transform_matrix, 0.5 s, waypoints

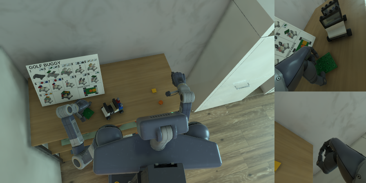R 521 -207 151, 50 0 -87, 86 9 50, 0, tips 18 40 106, 20 51 107, 7 44 67, -10 42 60, -22 40 55. L 357 380 14, 0 0 -100, -81 59 0, 34, tips 15 -13 110, 15 -81 111, 6 -43 74, -10 -40 66, -22 -39 60. Base. Camera -162 173 1268, 46 -11 -88, -6 -99 9
right matrix: -0.073 0.862 0.501 0.521 0.996 0.086 -0.002 -0.207 -0.045 0.499 -0.865 0.151; gripper: 0.000; thumb: 0.018 0.040 0.106; index: 0.020 0.051 0.107; middle: 0.007 0.044 0.067; ring: -0.010 0.042 0.060; little: -0.022 0.040 0.055
left matrix: -0.590 -0.808 -0.001 0.357 -0.808 0.590 -0.001 0.380 0.001 0.000 -1.000 0.014; gripper: 0.034; thumb: 0.015 -0.013 0.110; index: 0.015 -0.081 0.111; middle: 0.006 -0.043 0.074; ring: -0.010 -0.040 0.066; little: -0.022 -0.039 0.060
base: 0.000 0.000 0.000

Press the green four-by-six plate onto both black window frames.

right thumb: 0.018 0.042 0.106; index: 0.020 0.050 0.107; little: -0.021 0.040 0.054
left matrix: -0.597 -0.802 0.002 0.356 -0.802 0.597 0.001 0.379 -0.002 -0.001 -1.000 0.004; gripper: 0.032; thumb: 0.016 -0.017 0.107; little: -0.021 -0.039 0.059
